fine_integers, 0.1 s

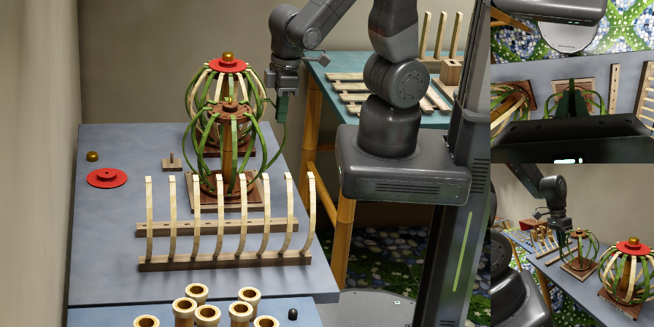R 327 66 962, 1 0 -100, -18 98 0, 10. Base. Camera 410 1807 1742, 0 -89 -46, -100 -2 5
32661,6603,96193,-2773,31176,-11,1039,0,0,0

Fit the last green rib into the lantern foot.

32992,6700,96178,-2772,31180,-13,49,15,21,1
